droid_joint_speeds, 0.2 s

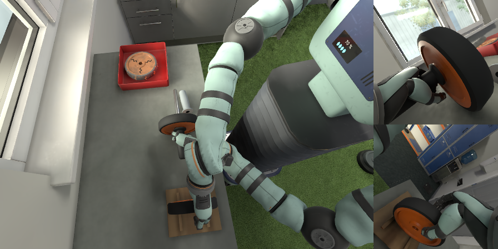R joints 82 -5 -77 42 100 -48 -17, 489 221 989, 18 -2 -98, 10 99 0, 50, tips 13 8 104, 18 71 105, 3 71 105. L joints 40 26 -68 82 -13 -31 103, 503 -26 886, 30 -47 -83, -85 27 -46, 0, tips 16 -29 105, 17 -35 76, 4 -25 65. Torso joints 365. Base. Camera 509 190 1521, -8 -38 -92, -97 23 -1

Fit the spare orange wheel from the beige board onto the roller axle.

[-0.01, 0.06, -0.02, 0.10, -0.03, 0.01, 0.05, 0.39, 0.000, 0.000, 0.000, 0.000, 0.000, 0.000, 0.000, 0.000, 0.000, 0.00, 0.00, 0.00, 0.00, 0.00, 0.00, 0.00, 1.00, 0.000, 0.000, 0.000, 0.000, 0.000, 0.000, 0.000, 0.000, 0.000, 0.000, 0.000, 0.000, 0.00]
